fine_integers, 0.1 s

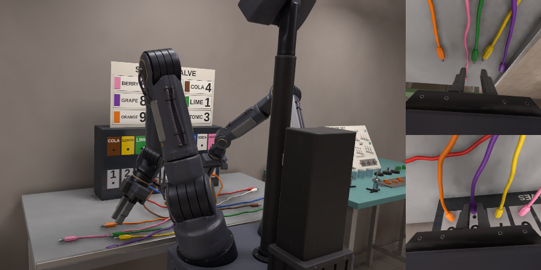R 592 -174 77, 54 0 -84, 0 100 0, 14. L 306 315 62, 0 53 -85, -100 1 0, 29. Base. Camera -673 622 475, 85 -51 -14, -51 -86 5
59181,-17355,7663,61,25765,19,1399,30573,31497,6200,-18984,19105,5459,2946,0,0,0

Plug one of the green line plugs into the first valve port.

59150,-17331,7697,59,25762,16,4,30604,31487,6194,-18968,19117,5458,2946,15,1,-3
